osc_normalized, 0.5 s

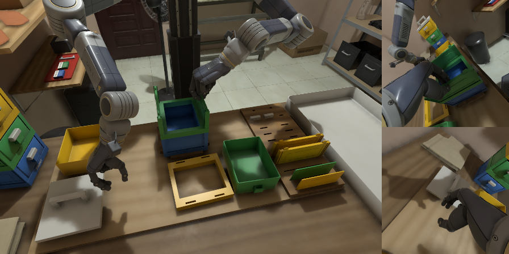R 629 -326 104, 15 22 -97, 9 -98 -20, 34, tips 15 22 124, 24 71 126, 6 71 126, -10 40 66, -21 39 59. L 419 -29 206, 0 -13 -99, 0 99 -13, 1, tips 15 -39 123, 24 -55 125, 6 -55 124, -10 -43 56, -21 -42 51. Base. Camera 980 -164 627, -70 12 -70, 19 98 -2

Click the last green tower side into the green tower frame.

[-0.001, -0.003, 0.000, 0.000, 0.000, 0.000, 0.28, 0.000, 0.000, 0.000, 0.000, 0.000, 0.000, 0.000, 0.000, 0.000, 0.000, 0.000, 0.000, 0.000, 0.000, 0.000, 0.003, -0.004, 0.067, 0.001, 0.006, 0.004, 1.00, 0.000, 0.000, 0.000, 0.000, 0.000, 0.000, 0.000, 0.000, 0.000, 0.000, 0.000, 0.000, 0.000, 0.000, 0.000, 0.000, 0.000, 0.000]
